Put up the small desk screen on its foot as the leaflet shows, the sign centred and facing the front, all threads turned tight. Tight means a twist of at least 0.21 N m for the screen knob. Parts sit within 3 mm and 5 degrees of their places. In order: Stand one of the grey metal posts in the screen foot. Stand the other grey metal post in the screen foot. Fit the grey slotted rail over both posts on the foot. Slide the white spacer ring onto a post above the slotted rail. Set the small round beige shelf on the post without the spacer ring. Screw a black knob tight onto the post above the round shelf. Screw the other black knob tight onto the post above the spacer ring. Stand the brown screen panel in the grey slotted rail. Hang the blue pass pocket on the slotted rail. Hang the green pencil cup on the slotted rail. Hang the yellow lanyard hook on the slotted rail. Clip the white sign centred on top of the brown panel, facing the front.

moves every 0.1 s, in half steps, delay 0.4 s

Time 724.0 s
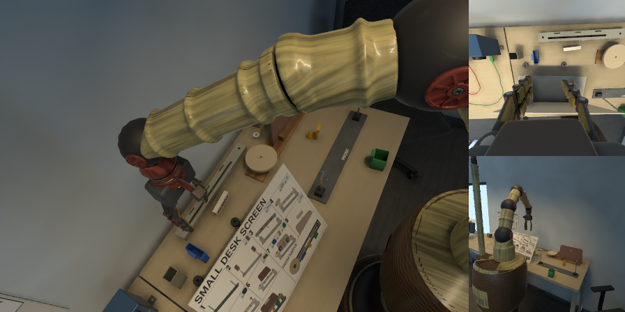C553 R443655322501600500552499585068e543547309

R433598452
R457616471
R483622486
R497612498
R506596502
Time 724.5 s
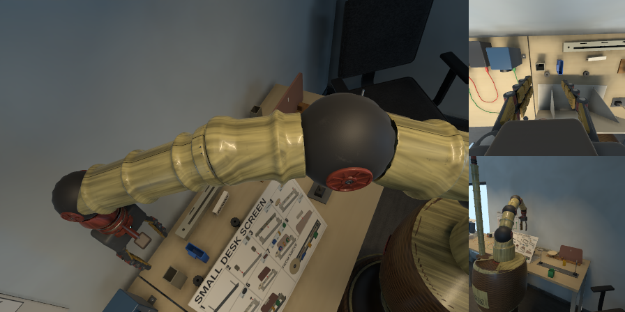C553 R417664304502600500552499586068e521567302

R505576504
R503550502
R503530502
R504512501
hold
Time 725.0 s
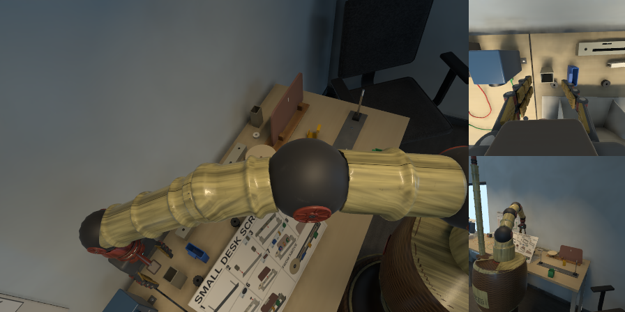C553 R413692301501600500552499586068e512584300

hold
hold
hold
hold
hold
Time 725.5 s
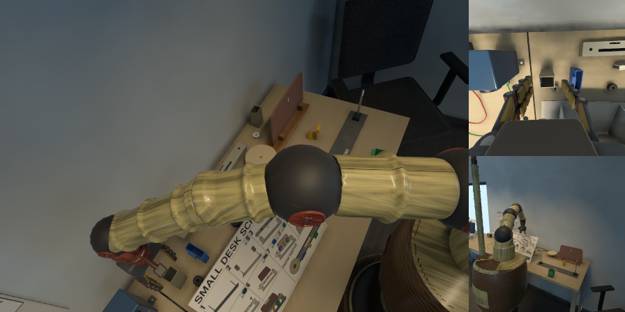C553 R413698301500600500552500586068e510587300

R504494501
R506492502
R506492502
hold
R504496501
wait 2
R507512498500500500490
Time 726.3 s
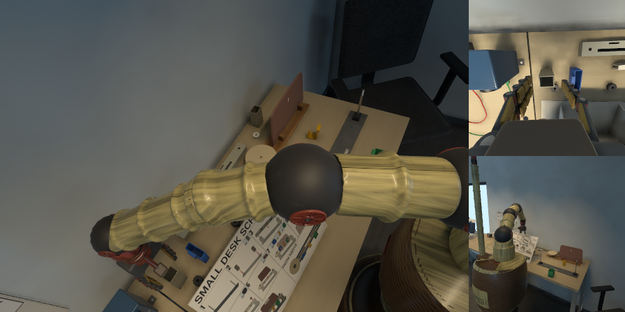C553 R413697301500600500552500586068e511587300

R508528496
R508544496
R504546498
R504548498
R506544499
R504534501
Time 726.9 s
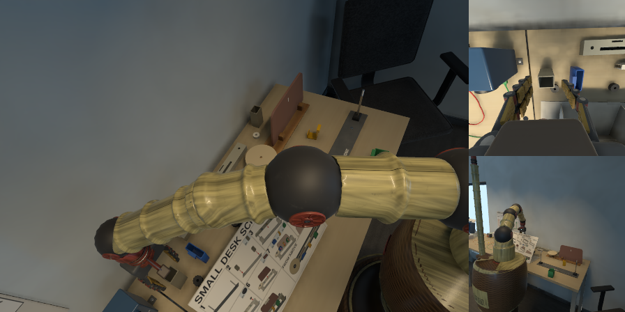C553 R414701301501600500552500586068e510588300

R504522501
R504510501
hold
hold
hold
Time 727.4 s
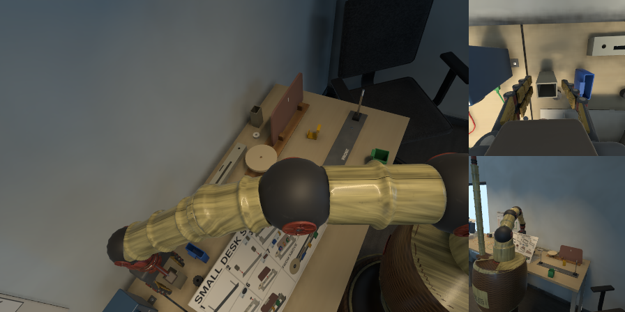C553 R414713301501600500552500586068e508594300

hold
hold
hold
R503496500499500502472
hold
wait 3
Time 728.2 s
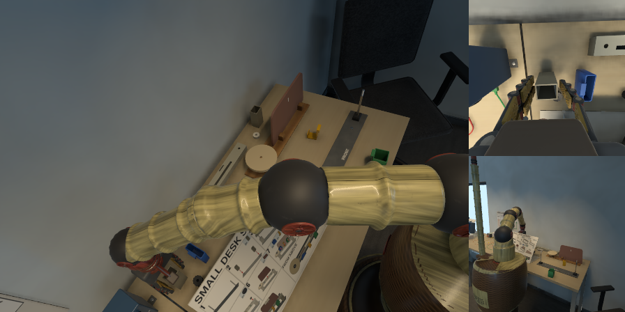C553 R414714301500600500552500586058e508595300

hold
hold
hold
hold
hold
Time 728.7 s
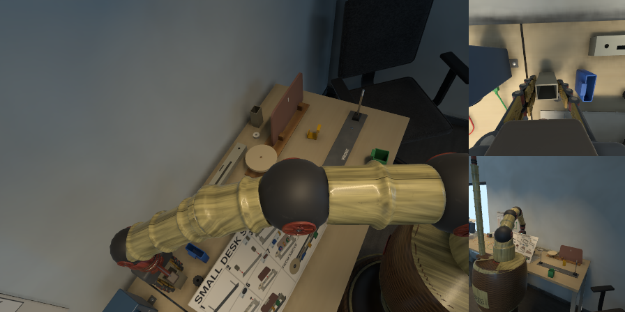C553 R414714301500600499552501586043e508595300

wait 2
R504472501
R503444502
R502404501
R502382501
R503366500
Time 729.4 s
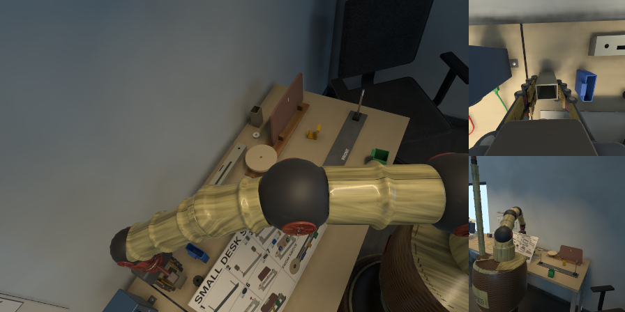C553 R414714301500600499552501586041e508595300

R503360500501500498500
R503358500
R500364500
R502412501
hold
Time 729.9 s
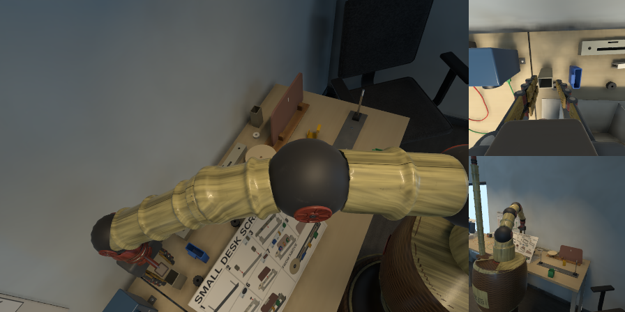C553 R414692301499600499552501586041e513582300

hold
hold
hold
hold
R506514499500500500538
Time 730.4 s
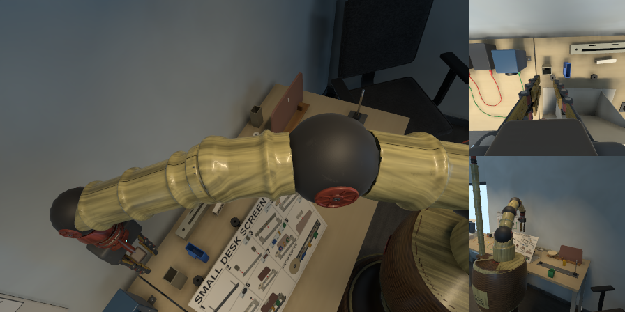C553 R414667301499600500552500586030e517573300

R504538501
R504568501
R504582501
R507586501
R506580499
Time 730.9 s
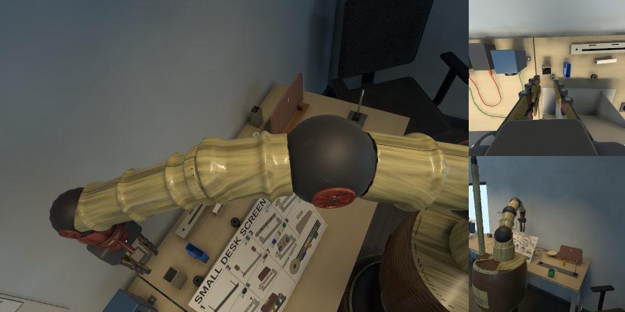C553 R414668301500600500552500586030e517574300

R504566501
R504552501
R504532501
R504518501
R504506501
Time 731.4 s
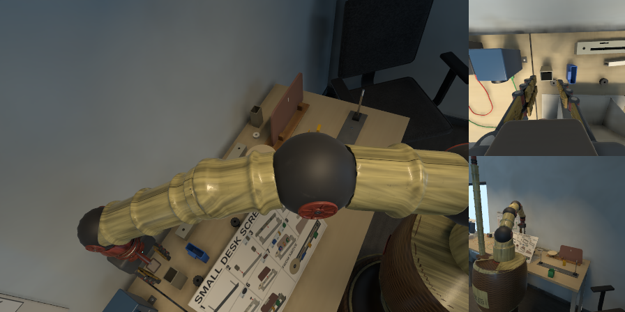C553 R414689301501600500552500586052e513582300

hold
hold
hold
hold
R502512497500500500490
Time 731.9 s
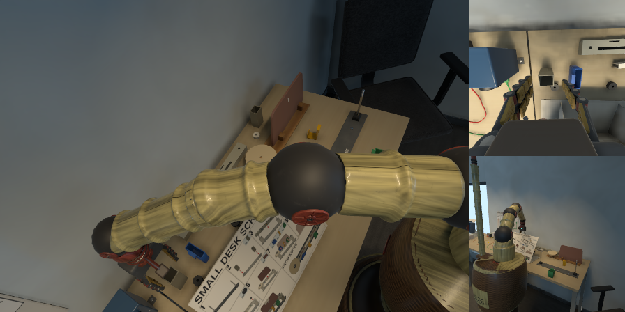C553 R414698301500600500552500586068e511586300

R502530497
R502544497
R503546500
R503544500
R506542499500500503500
R504532501
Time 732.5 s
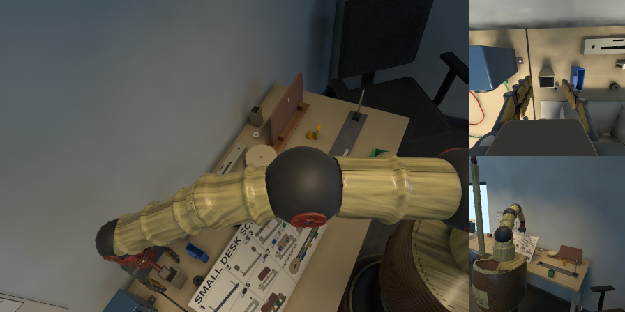C553 R414702300501600500552500586068e510588300

R504522501
hold
hold
R504496501
hold
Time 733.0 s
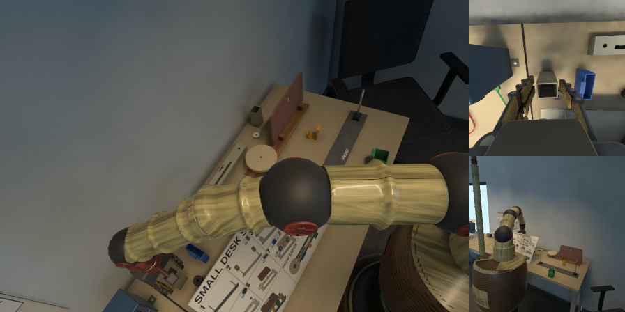C553 R414713300500600500552500586058e508594300

hold
R503496500500500500472
hold
hold
hold
hold
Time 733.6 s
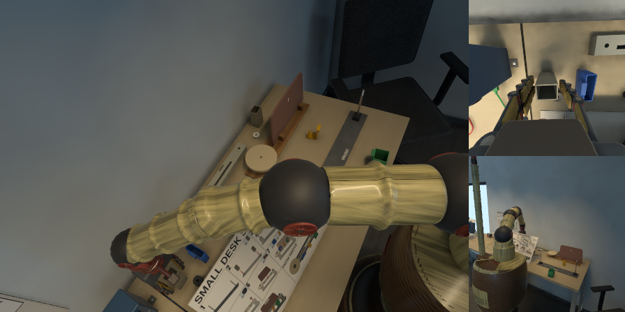C553 R414714300500600500552500586058e508595300

hold
hold
hold
hold
hold
